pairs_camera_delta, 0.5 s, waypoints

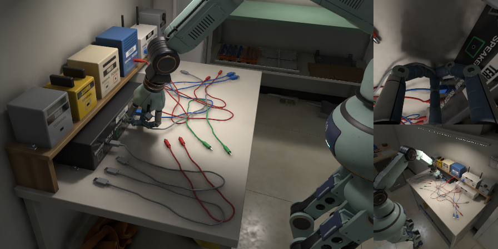R -140 -1 995, -32 70 64, -83 -53 17, 0, tips 0 -5 131, 7 3 132, -7 2 131. Base. Camera 565, 4 -84 -54

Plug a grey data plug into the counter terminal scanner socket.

position x=-2 y=+5 z=+3 grip=+27 thumb thumb_x=+0 thumb_y=+22 thumb_z=-20 index index_x=-29 index_y=-16 index_z=-34 middle middle_x=+27 middle_y=-13 middle_z=-31
